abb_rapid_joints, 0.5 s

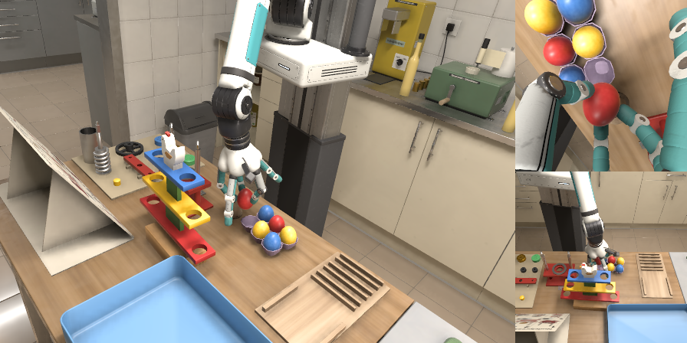R joints -40 49 102 17 35 98, 419 352 102, -18 7 -98, 30 -95 -12, 36, tips 0 -25 146, 98 -31 140, 15 21 146, -15 21 146, -98 -32 141. Torso joints 880. Base. Camera 876 994 657, -52 -68 -52, -83 56 9
MoveAbsJ [-39.6,49.4,101.9,16.6,35.3,97.6], vmax, fine, tool0;
g_MoveTo 35.6;
Set_thumb [0.0,-25.4,145.9];
Set_index [97.9,-31.5,140.4];
Set_middle [15.0,21.1,146.4];
Set_ring [-15.4,21.1,146.0];
Set_little [-98.1,-32.1,141.2];
Set_torso [879.5];
Set_base [0.0,0.0,0.0];

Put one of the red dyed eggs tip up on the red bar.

MoveAbsJ [-33.5,38.9,110.7,27.6,31.9,117.4], vmax, fine, tool0;
g_MoveTo 20.7;
Set_thumb [0.0,-17.1,142.1];
Set_index [90.0,-29.2,144.9];
Set_middle [10.2,14.1,143.2];
Set_ring [-11.4,14.1,143.0];
Set_little [-100.5,-32.9,139.6];
Set_base [-0.2,0.1,0.0];
